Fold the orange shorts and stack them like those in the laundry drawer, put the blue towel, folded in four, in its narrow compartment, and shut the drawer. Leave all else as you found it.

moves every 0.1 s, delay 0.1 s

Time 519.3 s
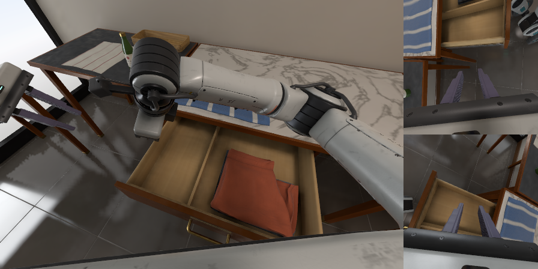C552 R462585323470589536513467593041e550551306 L400585331538589526486533407040e370560242 E495552

B518499433
B516499437
B515499442
B514499447
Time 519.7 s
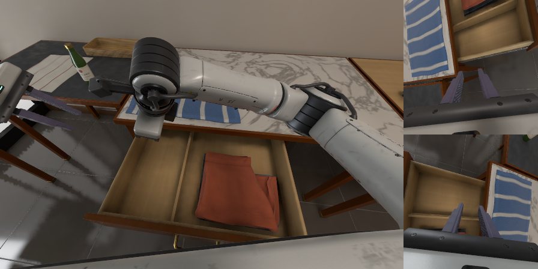C552 R462585323470589536513467593041e552551305 L400585331538589526486533407040e371560247 E495552

L499500499 B512500453
R499500500 L499500499 B510500459
R499500499 B509500465
B508499471
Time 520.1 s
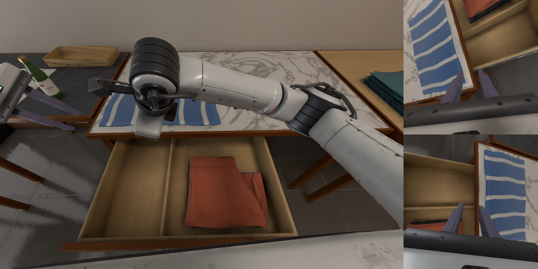C552 R462585323470589536513467593041e551551306 L400585331538589526486533407040e370560245 E495552

B506500478
L499500499 B504500485
R499500499 B502500492
hold
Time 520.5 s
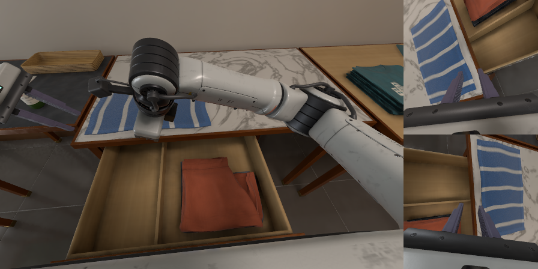C552 R462585323470589536513467593041e552551305 L400585331538589526486533407040e370560246 E495552

hold
hold
hold
hold
R512506510497498498500 L497506504497497503500
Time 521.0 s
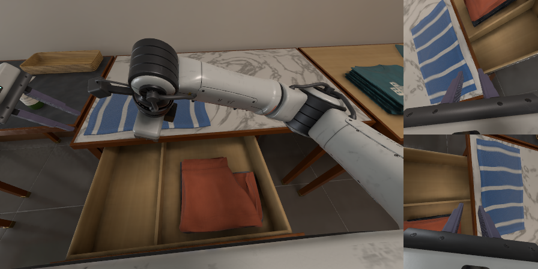C552 R462585323470589536513467593041e552551305 L400585331538589526486534407040e370560246 E495552

R524511520494496496503 L493511509494495507503
R529514525492496495500 L493513511493494508500
R528514524492496495500 L492513510493493508504
R528513523492496494500 L491513510492493508500e507494518
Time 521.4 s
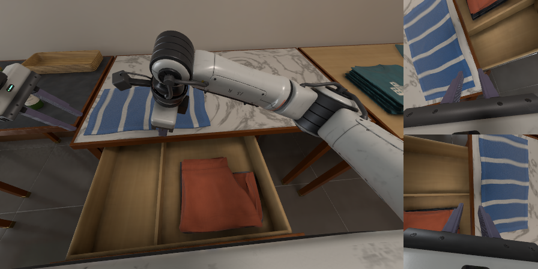C552 R470589329474592528508473596044e558551305 L397589334530593522490526404043e372559251 E495552

R528513523493496494500 L492513510492493508500e506490518
R528513523493496495500 L492513510493493508500
R529513523493496495503 L492513510494494508500
R529512524493496495500 L492513510493494508500
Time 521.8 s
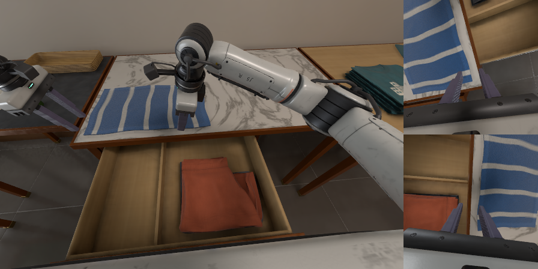C552 R482595339480597515500484599044e564551305 L394595338517598513498514401044e376556260 E495552

R528512524493496495500 L492512510493493508504
R528513524493496494500 L492512510493493508500
R526513522493496495500 L492513509494494507500
R518515515496498497500 L494516507496497505500
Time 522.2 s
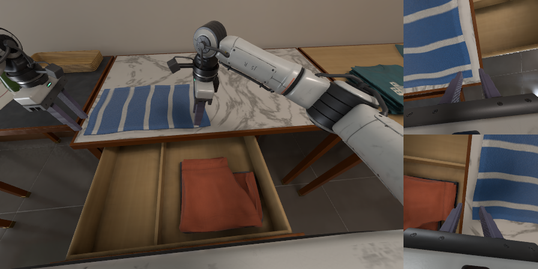C552 R495601350487599503493496600047e564548306 L390600343504600503507503400044e382555269 E495552

R508518508 L497519504499499502500
R504520505501500499500 L498520503
R503520505 L497520503
R503520505 L498520503
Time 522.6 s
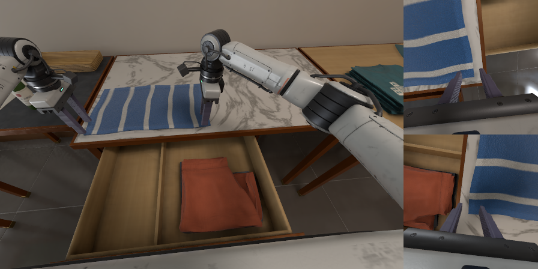C552 R500608355490599499491500600047e563549306 L388608345500600500510500400048e385556272 E495552

R503519505 L498519503
R502511503 L499512502
hold
hold
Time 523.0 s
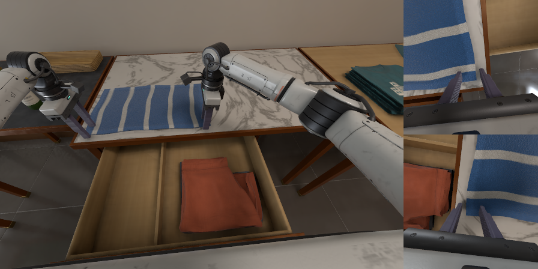C552 R501615356490599499491500600047e562552305 L388616346500600500510500400048e386558271 E495552

R500500500
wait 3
L499500499
hold
hold
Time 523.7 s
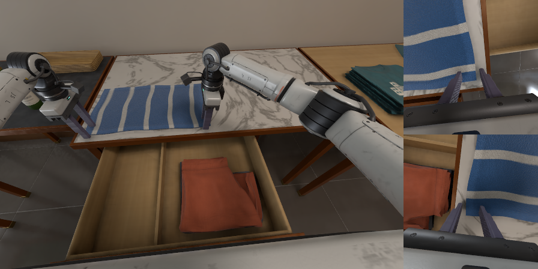C552 R501615356490599499491500600047e562552305 L387616346500600500510500400048e386558271 E495552

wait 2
R499502500 L500502500
R499503500 L500504500
R499504499 L500505500
R500504499 L500505500
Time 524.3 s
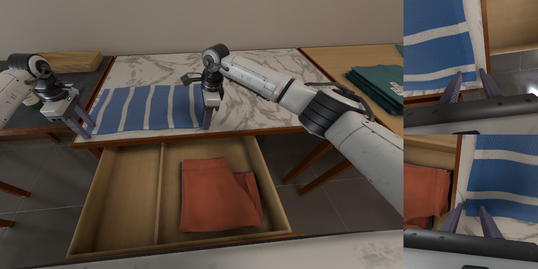C552 R501616356490599499491500600047e562553305 L387616346500600500510500400048e386558271 E495552

R500504500 L500506500
R500504500499500500493 L500505500499500500492
hold
hold
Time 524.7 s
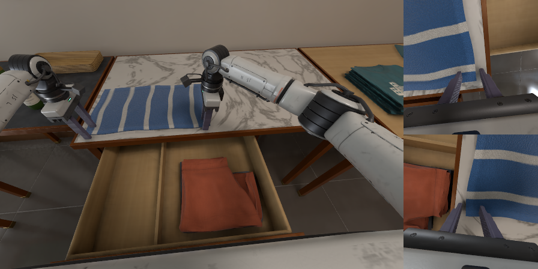C552 R501617357490599500491499600045e562553305 L387617346500600501510501400048e385559271 E495552

hold
hold
hold
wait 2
R500504499499500500490 L500505498499500500490
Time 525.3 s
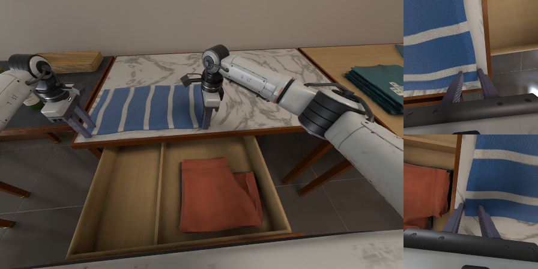C552 R501616357490599500491499600040e562553305 L387617347500600501510501400040e386559271 E495552

R500504499499500500490 L500505498499500500490
R500504499499500500490 L500505498
hold
R500504499499500500490 L500506498
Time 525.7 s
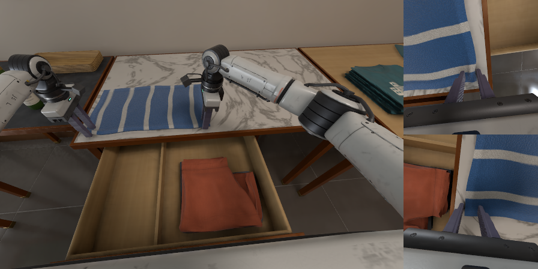C552 R500616357489599500491499600031e562553305 L387617346500600502510502400030e385559271 E495552

hold
R500504499499500500494 L500506498498500500490
L500505498498500499490
R501505499 L500506498498500499504
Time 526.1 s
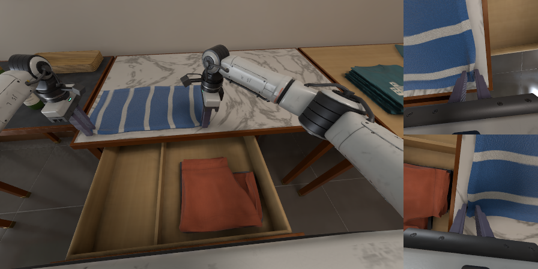C552 R500616357489599500491499600023e562553305 L388617347500600502510502400021e385559271 E495552

hold
R501504499499500499490 L499505499499500500490
R501504499498500499490 L499506499499500500490
R500505499498500500503 L499505499499500500490
